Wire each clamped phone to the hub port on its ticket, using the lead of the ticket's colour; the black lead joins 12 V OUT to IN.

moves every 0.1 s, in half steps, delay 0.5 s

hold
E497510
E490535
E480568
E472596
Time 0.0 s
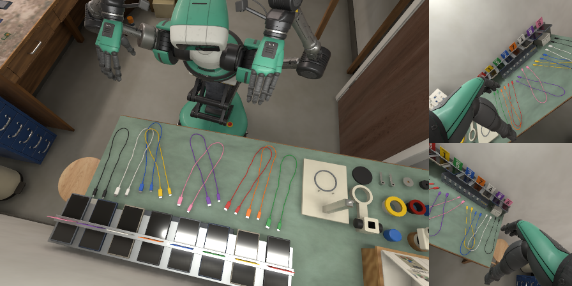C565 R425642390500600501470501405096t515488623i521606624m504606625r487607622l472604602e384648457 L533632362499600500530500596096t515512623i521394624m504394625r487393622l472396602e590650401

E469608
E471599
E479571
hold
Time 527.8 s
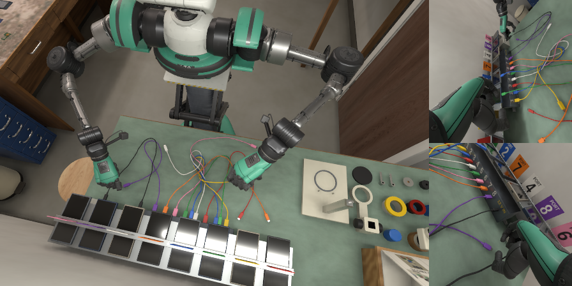C565 R405716310494600494537496407012t518528607i518566608m507544574r490540566l478539559e359658409 L526671296509593464597500524014t517474606i517432608m506456575r490460566l479461560e601633379

R493488489
R497504488
R498528492
R498536498
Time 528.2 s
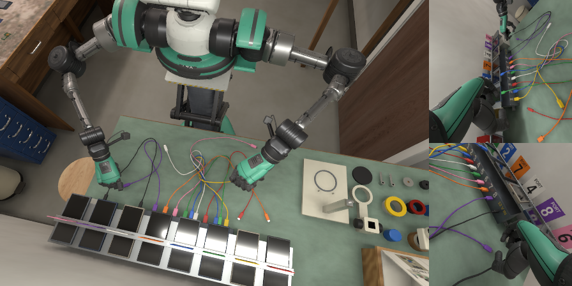C565 R406715310493600494537497407012t518528607i518566608m507544574r490540566l478539559e360658409 L528671295508593464597501524014t517474606i517432608m506456575r490460566l479461560e602633379

R498526500
R500512500
hold
hold
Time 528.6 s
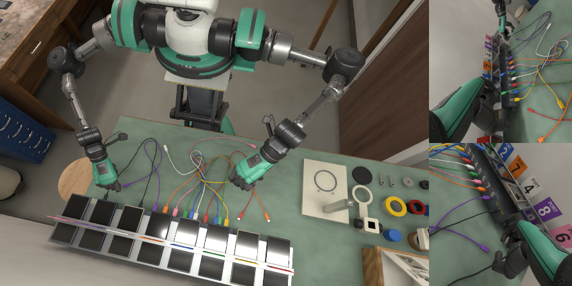C565 R405715308493600494537497407012t518528607i518566608m507544574r490540566l478539559e360658408 L528671295509593464597500524014t517474606i517432608m506456575r490460566l479461560e602633379

hold
R498500500
hold
hold
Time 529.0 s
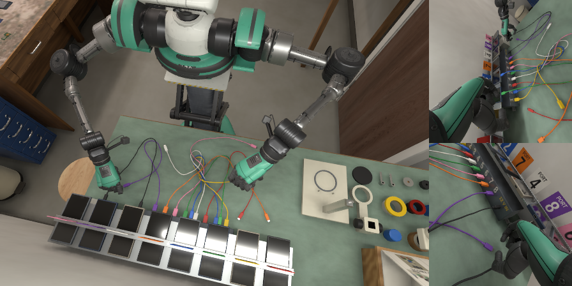C565 R405721308493600494537497407012t518528607i518566608m507544574r490540566l478539559e361660408 L527671295509593464597500524014t517474606i517432608m506456575r490460566l479461560e602633379

hold
R511510504
R520522506
R519534504500498500500
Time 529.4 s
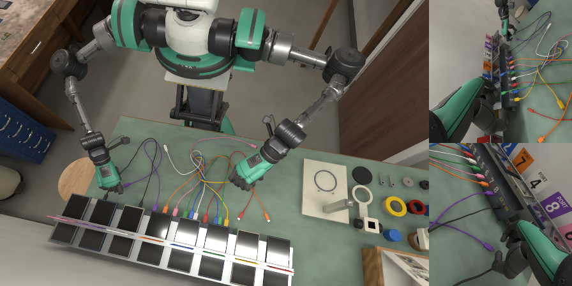C565 R405721308493600494537497407012t518528607i518566608m507544574r490540566l478539559e361660408 L528671295509593464597500524014t517474606i517432608m506456575r490460566l479461560e602633379

R513540501
R507538503
R500528502
R500514500
hold
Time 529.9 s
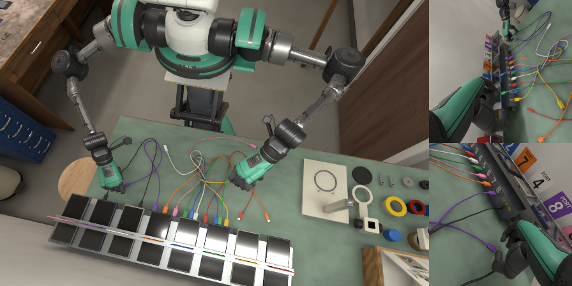C565 R407723309493600494537497407012t518528607i518566608m507544574r490540566l478539559e362661408 L528671295509593464597500524014t517474606i517432608m506456575r490460566l479461560e602633379

Ri499501500
hold
hold
Rt500505500i500495500
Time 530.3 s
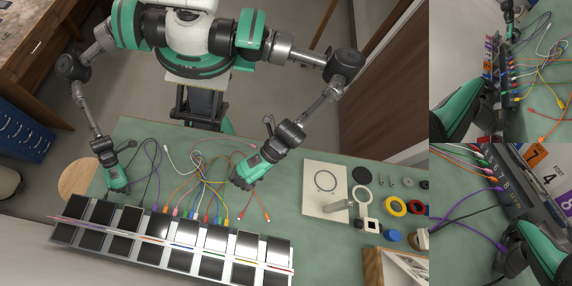C565 R408731309493600494538497408012t518528607i518565608m507544574r490540566l478539559e363665407 L528671295509593464597500524014t517474606i517432608m506456575r490460566l479461560e602633379

R502502502
hold
Ri500495500
hold
Rt500501500i500496500
Rt500499500i500499500
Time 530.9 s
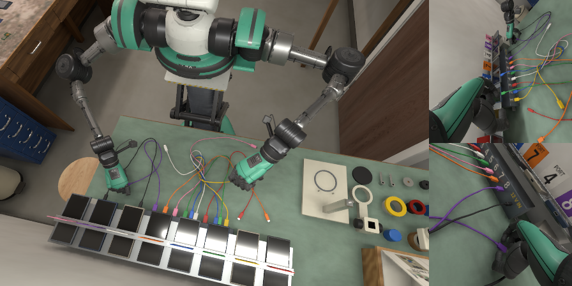C565 R409731309493600494538497408012t517528606i517566608m507544574r490540566l478539559e363665407 L528671295509593464597500524014t517474606i517432608m506456575r490460566l479461560e602633379

Rt501504498i501495498m500500498r500501498l501500499
Rt502508495i502492495m500500497r500500497l501500497
Rt502510495i502491495m500500497
Rt501511495i502489495m500500497r500500497l501500497
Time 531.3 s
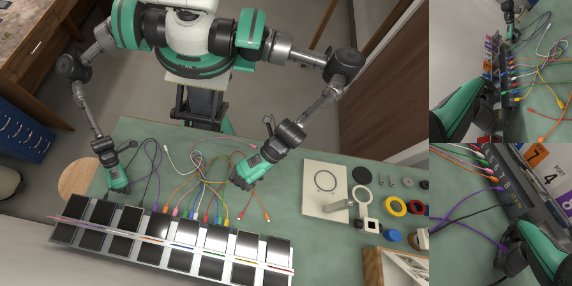C565 R409731309493600494538497408004t517533606i518560607m507544574r490540566l478539559e363665407 L528671295509593464597500524014t517474606i517432608m506456575r490460566l479461560e602633379

Rm500500497r500500497l501500497
Rm500500497
R500492500m500500497r500500497l500500498
R500478500
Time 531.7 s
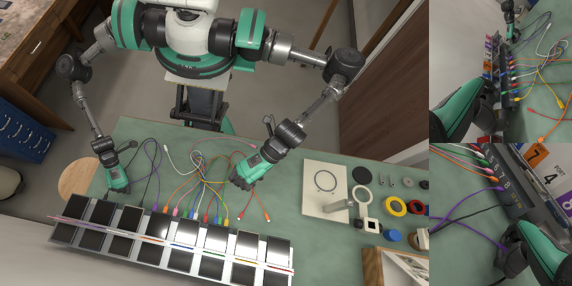C565 R409731309493600494538497408002t518534605i519558607m507544573r490540564l479539558e364665407 L528671295509593464597500524014t517474606i517432608m506456575r490460566l479461560e602633379

R500462500500492500500m500500497r500501497l500501498
R498452500500484500500
R494442499500476502500m500500497
R494436499502468502500m500501498r499501499l500501499
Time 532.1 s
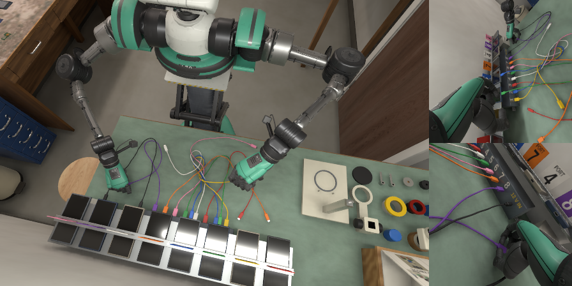C565 R409731309493600494538497407002t518534606i520557608m507544569r491540561l480539555e363665407 L528671295509593464597500524014t517474606i517432608m506456575r490460566l479461560e602633379

R488432501502460502500
R482428500502454502500
R481426498500448502500i501489493m500501499r500501499l500501499
R485426495500446502500
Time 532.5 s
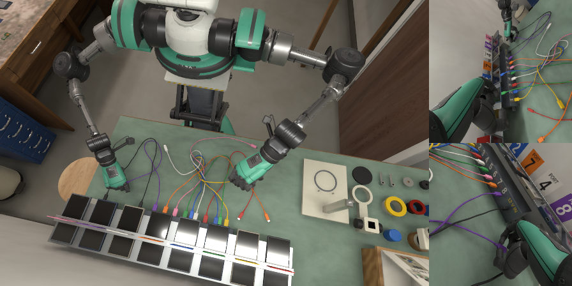C565 R409724309494600493543497410002t518534606i520557608m507544566r491541558l479540552e362662407 L528671295509593464597500524014t517474606i517432608m506456575r490460566l479461560e602633379

R493426487500448502500
R502428481500450500500e517482447
R514448479502454500500
R522474477500460502500
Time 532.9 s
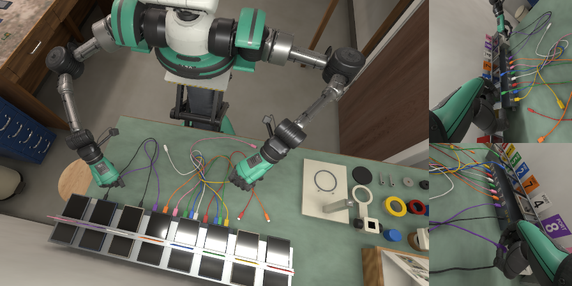C565 R406709309494600493567499425002t518534606i520557608m507545564r490541557l479541552e360656406 L528671295509593464597500524014t517474606i517432608m506456575r490460566l479461560e602633379

R522514479500470502500
R516542480500480502500
R509548477500490502500
R502538471500496500500
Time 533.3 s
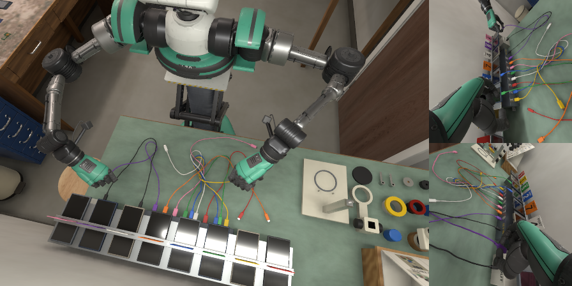C565 R404696307496599491588499452003t518534606i518557608m507545563r490542556l478542551e362652399 L527671295509593464597500524014t517474606i517432608m506456575r490460566l479461560e602633379

R498526472
R498514480
R498506490
R499500496
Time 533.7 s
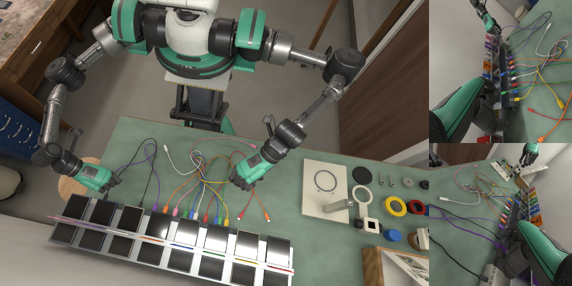C565 R409695302498600490598500478003t518534606i519557608m507545563r490542556l478542551e368654389 L528671295509593464597500524014t517474606i517432608m506456575r490460566l479461560e602633379

hold
hold
hold
R499498496502498500500
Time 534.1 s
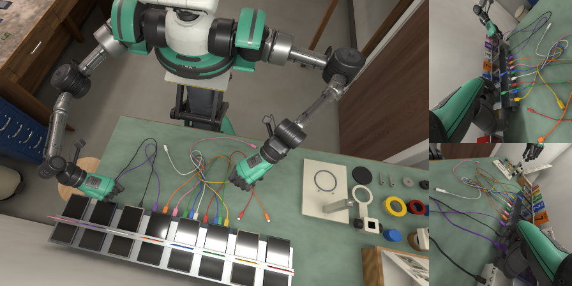C565 R409701296498600491598500480003t518534606i519557608m507545563r490542556l478542551e373655384 L528671295509593464597500524014t517474606i517432608m506456575r490460566l479461560e602633379

R498494492505498497500
R500494490505498497500
R498496490
R499498494
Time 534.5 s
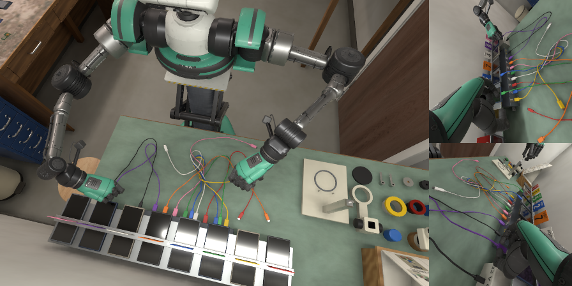C565 R409701296498600490598500480003t518534606i519557608m507545563r490542556l478542551e373655383 L528671295509593464597500524014t517474606i517432608m506456575r490460566l479461560e602633379

R500498498500500500500
hold
hold
R498498500502500500500
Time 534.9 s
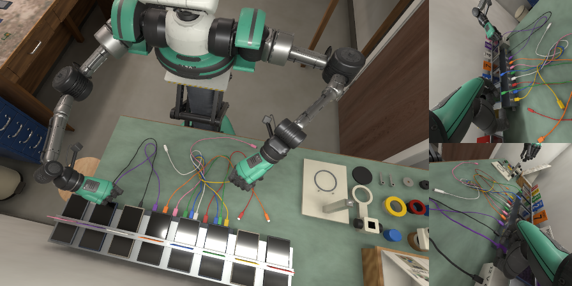C565 R408700294500600493598499481003t518534606i519557608m507545563r490542556l478542551e375655381 L528671295509593464597500524014t517474606i517432608m506456575r490460566l479461560e602633379

R498500498
R499500496
R501500494
hold
R499498496
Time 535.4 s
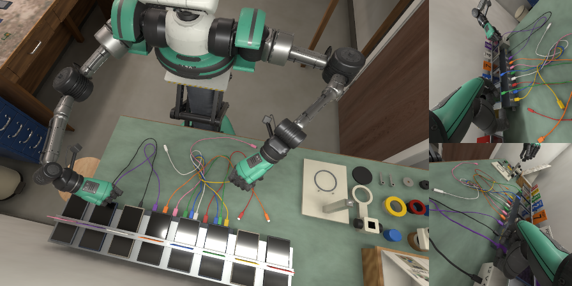C565 R408700293500600494598499482003t518534606i519557608m507545563r490542556l478542551e376655380 L528671295509593464597500524014t517474606i517432608m506456575r490460566l479461560e602633379

hold
R499500496
hold
hold
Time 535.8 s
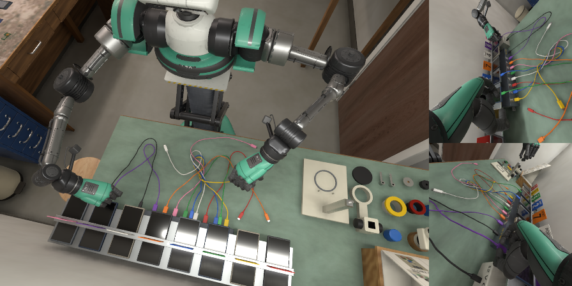C565 R408700292500600494598499482003t518534606i519557608m507545563r490542556l478542551e377654379 L528671295509593464597500524014t517474606i517432608m506456575r490460566l479461560e602633379

hold
hold
hold
hold
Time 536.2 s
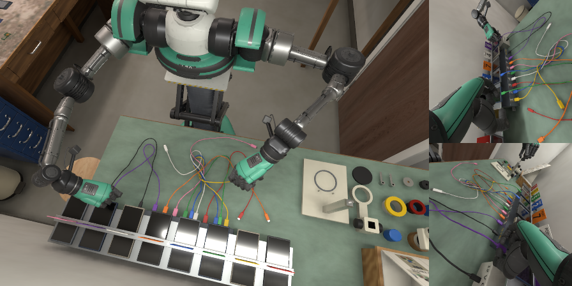C565 R408700292500600494598499482003t519534606i519557608m507545563r490542556l478542551e378654378 L528671295509593464597500524014t517474606i517432608m506456575r490460566l479461560e602633379

R498500500500498500500t500513493i502487492r500501500
R498500498500496500500t501519489i504483487
R500500498500496500500i503482487
R502498498498496500500t502521487i501481486
R499498496498496500500
R497500495
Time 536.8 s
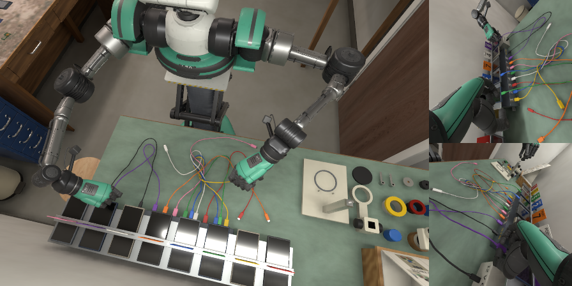C565 R408700292500600494598499482003t519534606i519557608m507545563r490542556l478542551e378654378 L528671295509593464597500524014t517474606i517432608m506456575r490460566l479461560e602633379

R496500493
R496500493
hold
hold
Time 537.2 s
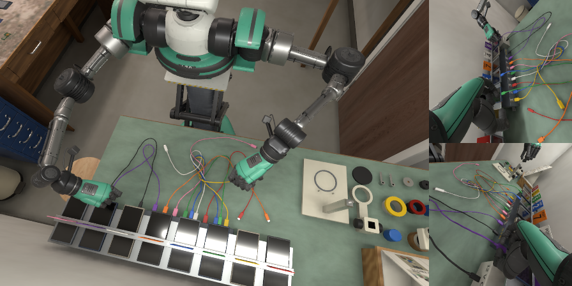C565 R408700292500600494599499484002t518534606i519557608m507545563r490543556l478542551e378654378 L527671295509593464597500524014t517474606i517432608m506456575r490460566l479461560e602633379

hold
R499498494500504500500
R498498492500506500500
R498498490500508500500
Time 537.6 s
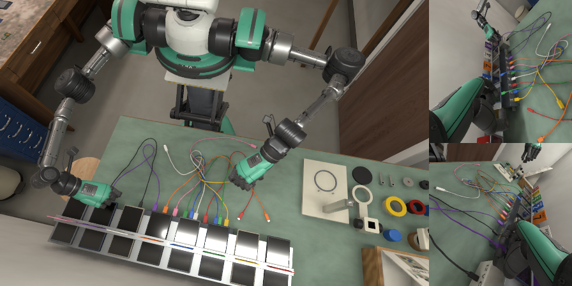C565 R408700291500600493599499486002t519534606i519557608m507545563r490543556l478542551e379654377 L528671295509593464597500524014t517474606i517432608m506456575r490460566l479461560e602633379

R495500489500508500500
R495500487
R495500489500504500500
hold
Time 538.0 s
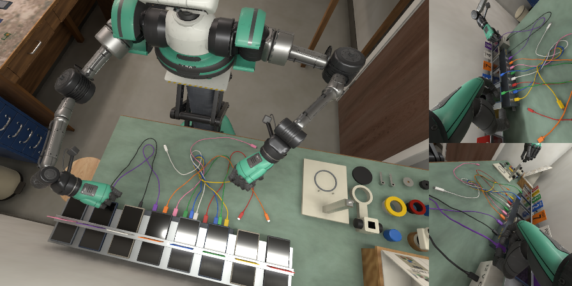C565 R408700291500600493599499485002t519534606i519557608m507545563r490543556l478542551e379654377 L528671295509593464597500524014t517474606i517432608m506456575r490460566l479461560e602633379

R494498493t500519488i504480485
hold
hold
hold
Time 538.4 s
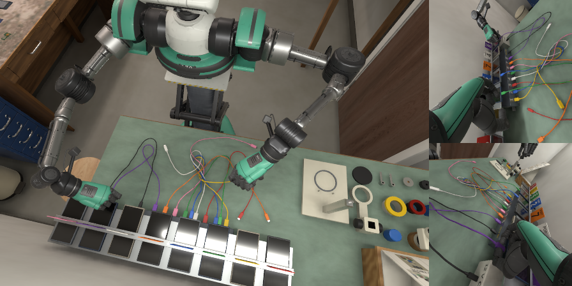C565 R408700290500600494598499481001t520535606i519557608m507545563r490543556l478542551e379654377 L528671295509593464597500524014t517474606i517432608m506456575r490460566l479461560e602633379

R495498495t499510495i502489494
R497498497t499500500i500499500
R498498498t500499500i500501500
R500500502t500498500i500502500
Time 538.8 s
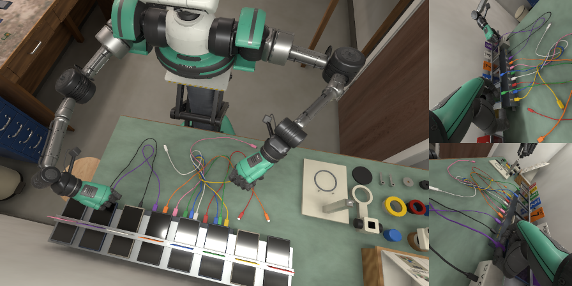C565 R408700290500600494598499480001t520535606i519557608m507545563r490543556l478542551e379654377 L528671296508593464597501524014t517474606i517432608m506456575r490460566l479461560e602633379

R502500508496500501500t500498500i500502500
R505500513492500500500t500497499i500502499
R505500521484500502500e462506543
R506502525476500503500t499500500i499503500m500499503r500499502l500499501
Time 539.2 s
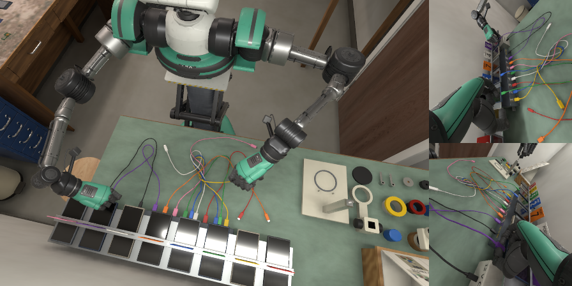C565 R408700290499600493598499480002t520534607i519557609m507545563r490543556l478542551e379654377 L528671295509593464597500524014t517474606i517432608m506456575r490460566l479461560e602633379

R505504523472500504500m500499506r500498504l501497503
R505504515470500505500t498501501r500499503l501498505
R502504508470502505500m500500506r500499506l500499503
R501502504472502504500t499500500m500500505l500500502
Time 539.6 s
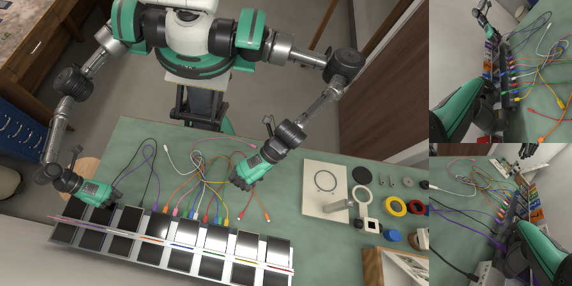C565 R408700291499599489598498479007t520531606i519560608m507545563r490543556l478542551e376655380 L528671295509593464597500524014t517474606i517432608m506456575r490460566l479461560e602633379

R500500500477500505500m500499505r500499505l500500502
R500500500482500504500r500500502
R500500502490500500500i500499499r500500502l500500502
Rl500500502
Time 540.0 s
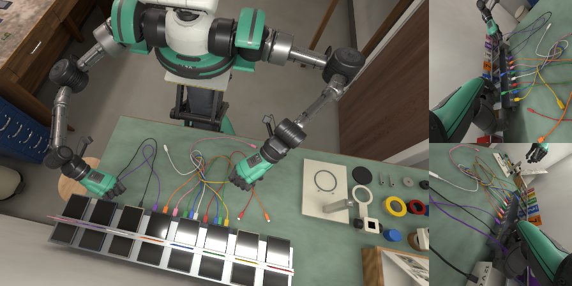C565 R409701295496595468598497480007t518532607i518563608m507544568r490541560l479539554e368657391 L527671295509593464597500524014t517474606i517432608m506456575r490460566l479461560e602633379

hold
Rl500500502
hold
hold
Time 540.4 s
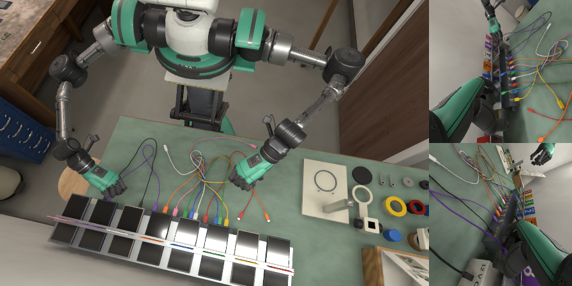C565 R409701295493589455598497479007t518532606i518563608m507543574r490540565l479539557e364658398 L528671295509593464597500524014t517474606i517432608m506456575r490460566l479461560e602633379

R500498500t500505500i501495500l501500500
R500496500
Ri501495500
Ri500497500
R498498498
R497498497t500501500
R499498494t500501498i501496498
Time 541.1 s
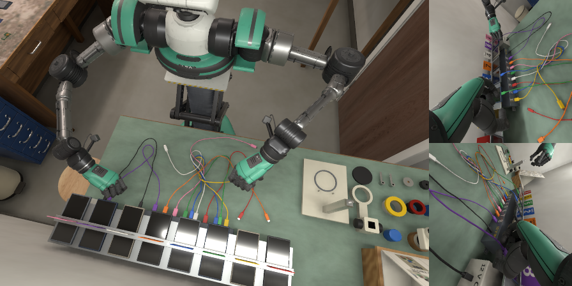C565 R409701295494588453598496480005t518533606i518561608m507543574r490540566l478539560e364659399 L528671295509593464597500524014t517474606i517432608m506456575r490460566l479461560e602633379

R499500494t501509494i502489494m500500497r500500497l500500498
R497500495t502516489i504483489
R494500493t502514492i503486492m500500497l501500497
R494498491t501511495i502489494m500500497r500500497
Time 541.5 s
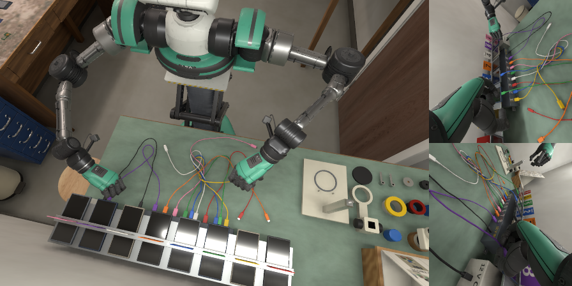C565 R409700294493588453598496480000t518537606i519556608m507543574r490540566l479539559e364658399 L528671295509593464597500524014t517474606i517432608m506456575r490460566l479461560e602633379

R494498489t501509496i502491495m500500497l501500498
R493498485t500507497i501492496m500500497r500500497l500500498
R492500483t500506498i501494497m500500497r500500497l500500498
R492498483t500505498i501495498m500500497l500500498
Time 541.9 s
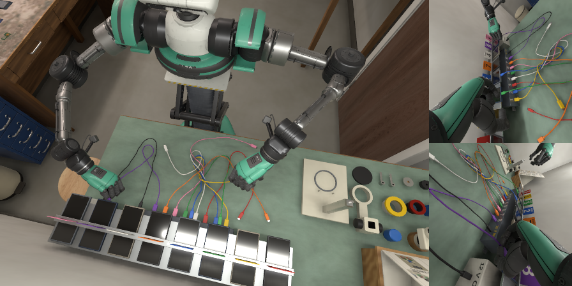C565 R409700294494588453598496480000t518538605i519553607m507543572r490540564l479539558e365659398 L528671295509593464597500524014t517474606i517432608m506456575r490460566l479461560e602633379

R490496484t500504499m500500497r499501497l500501498
R492496483m500500497l500501498
Rm500501498
Rr500501499l500501499
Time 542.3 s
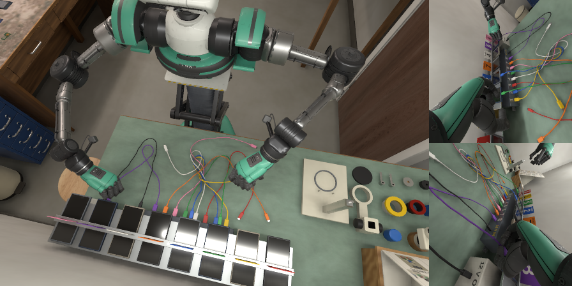C565 R408701293494588453598496480000t518538604i519553606m507543568r491540561l479539555e365659397 L528671296509593464597500524014t517474606i517432608m506456575r490460566l479461560e602633379

R490496484t500505498m500501499r500501499l500501499
hold
Rt500506498r500501499l500501499
hold
R492496492t499502499i500499499m500500502r500500501l500499501
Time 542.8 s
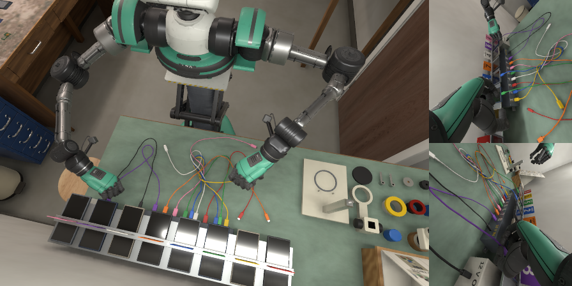C565 R408701293494588453598497480000t519538605i520553606m507544563r490542557l478541552e366659397 L528671296508593464597501524014t517474606i517432608m506456575r490460566l479461560e602633379

R495496497t499496501i499507501m500498507r500499503l500499503
R497498503t499491502i498512501m499500508r500498508l501498507
R497496507t499490503i498512502m499501507r500499505l501499505
R503488512t499492502i498510502m500500506l500499502
R505478515t499497500i499503501r500500502l500500502
R509472523502508500500m500500502
R515474530504516499500i500499500r500500502
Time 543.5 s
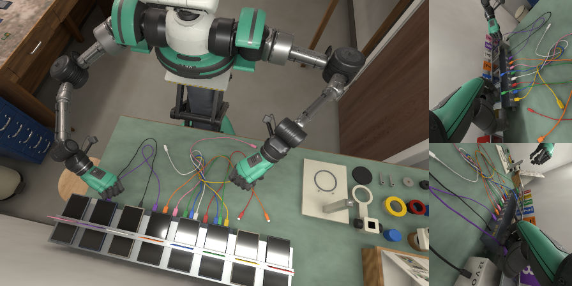C565 R408701293494588453598497480000t519538605i519554606m507544564r490542557l478541551e365659397 L528671296508593464597501524014t517474606i517432608m506456575r490460566l479461560e602633379

R522484536504526499500t500501500r500500502l500500501
R526494541506536499500
R528504545507546496500
R530510544507552494500l501499501
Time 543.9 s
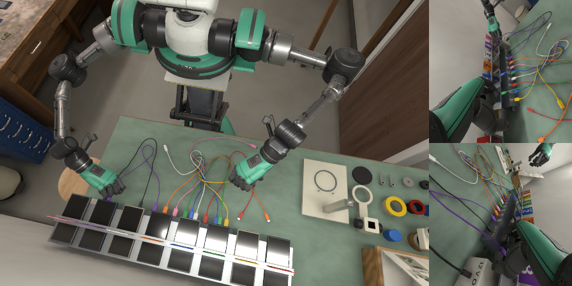C565 R408698295494588453598496480013t518527607i517567608m506543574r490541563l478540557e364658399 L528671295509593464597500524014t517474606i517432608m506456575r490460566l479461560e602633379

R529514541507556494500e496500511
R527514539507556494500
R526512535505558493500
R526514535504558491500
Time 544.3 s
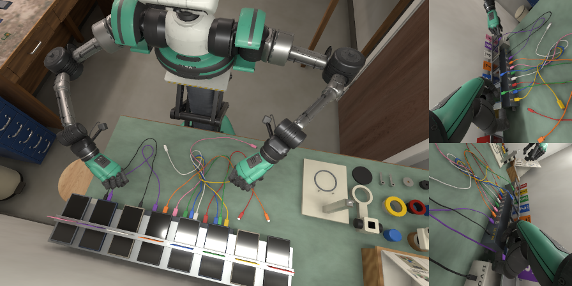C565 R412695303485589458592497461013t517528607i517567608m506544574r490540566l478540559e360655405 L528671295509593464597500524014t517474606i517432608m506456575r490460566l479461560e602633379

R524512534504558491500
R524512534504558491500
R524514536504558491500
R524514536502558491500
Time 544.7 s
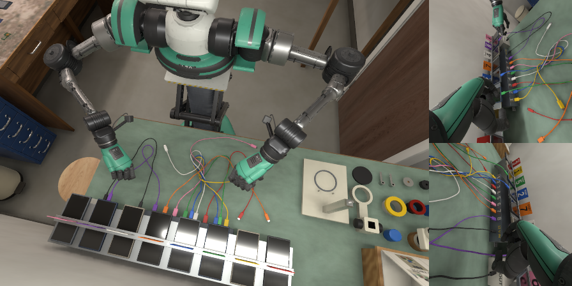C565 R417697311475592469574497432012t517528607i517567608m506544574r490540566l479539560e359655408 L528671295509593464597500524014t517474606i517432608m506456575r490460566l479461560e602633379

R524514534502558489500
R526512533500558490500
R526514535500558492500e544536466
R524514536500556492500
